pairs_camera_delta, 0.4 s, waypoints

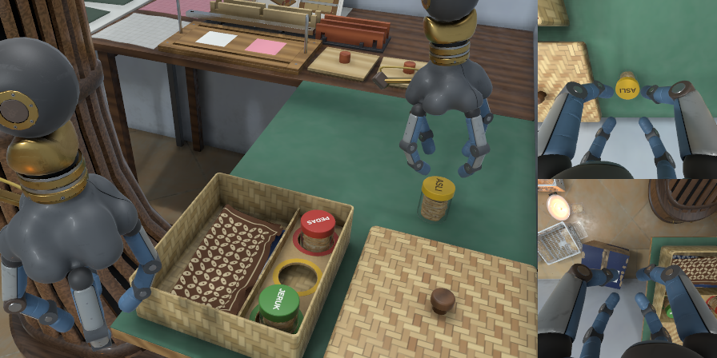R -201 150 601, 0 80 60, 92 -23 31, 50, tips 0 -35 179, 35 0 179, 0 35 179, -35 0 179. L 311 -40 910, 16 83 54, -39 -45 80, 71, tips 0 46 179, 46 0 179, 0 -45 179, -46 0 179. Base. Camera 648, 0 -80 -60

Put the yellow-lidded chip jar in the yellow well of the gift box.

R: position x=+0 y=+0 z=+0 grip=-1 thumb thumb_x=+0 thumb_y=+0 thumb_z=+0 index index_x=+0 index_y=+0 index_z=+0 middle middle_x=+0 middle_y=+0 middle_z=+0 ring ring_x=+0 ring_y=+0 ring_z=+0 | L: position x=-1 y=+51 z=+40 grip=+1 thumb thumb_x=+0 thumb_y=+0 thumb_z=+0 index index_x=+0 index_y=+0 index_z=+0 middle middle_x=+0 middle_y=+0 middle_z=+0 ring ring_x=+0 ring_y=+0 ring_z=+0
